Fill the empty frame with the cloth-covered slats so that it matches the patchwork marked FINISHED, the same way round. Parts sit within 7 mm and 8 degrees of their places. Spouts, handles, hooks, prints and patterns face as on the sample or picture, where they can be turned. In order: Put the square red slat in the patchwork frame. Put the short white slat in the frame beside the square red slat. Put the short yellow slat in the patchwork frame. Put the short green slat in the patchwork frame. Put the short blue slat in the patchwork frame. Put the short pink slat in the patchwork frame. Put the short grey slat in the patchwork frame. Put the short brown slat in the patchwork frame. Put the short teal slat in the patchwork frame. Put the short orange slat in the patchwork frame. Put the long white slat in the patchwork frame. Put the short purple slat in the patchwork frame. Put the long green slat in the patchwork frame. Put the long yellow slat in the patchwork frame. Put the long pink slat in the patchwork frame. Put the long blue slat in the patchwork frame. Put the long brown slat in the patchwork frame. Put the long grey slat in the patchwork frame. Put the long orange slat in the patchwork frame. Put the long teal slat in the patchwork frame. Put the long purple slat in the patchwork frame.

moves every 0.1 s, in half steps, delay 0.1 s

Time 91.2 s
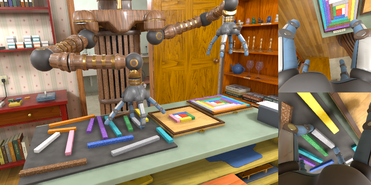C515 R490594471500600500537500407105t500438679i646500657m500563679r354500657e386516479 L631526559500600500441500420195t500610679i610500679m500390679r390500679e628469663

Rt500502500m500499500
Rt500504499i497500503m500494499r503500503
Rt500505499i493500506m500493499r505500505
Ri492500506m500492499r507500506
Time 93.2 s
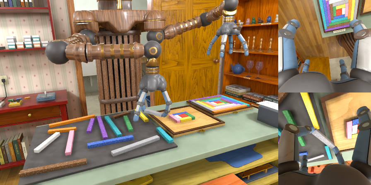C515 R512581470500600500578500438099t500442679i626500671m500560679r373500671e406508475 L631526559500600500441500420195t500610679i610500679m500390679r390500679e628469663

R551498497499464498500e558492500
R551498497499464498500e559494501
R551498497499464498500e560498503
R551498497499466498500e554498505
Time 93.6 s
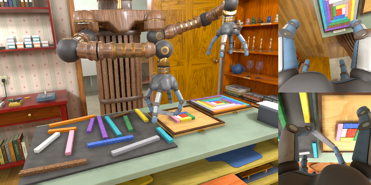C515 R524581469499600501593501462099t500442679i626500671m500560679r373500671e418507475 L631526559500600500441500420195t500610679i610500679m500390679r390500679e628469663

R549498498499466498500e555500506
R552500499499464498500e556496508
R551502497499464498500e557500510
R548504496499464498500e556502511
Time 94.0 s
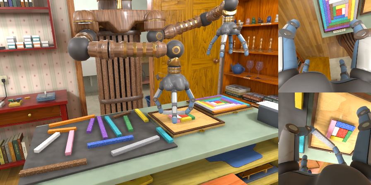C515 R536582468500600501599500489099t500442679i626500671m500560679r373500671e430506476 L631526559500600500441500420195t500610679i610500679m500390679r390500679e628469663

R544506497499466498500
R538506499497466499500
R533508499497466499500
R529510500499470498500
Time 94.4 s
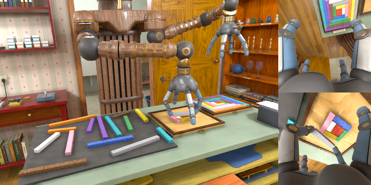C515 R546583467499600500599501516099t500442679i626500671m500560679r373500671e441506478 L631526559500600500441500420195t500610679i610500679m500390679r390500679e628469663

R522510500499476498500
R514510500499480498500
R507506500499486498500
R504502502
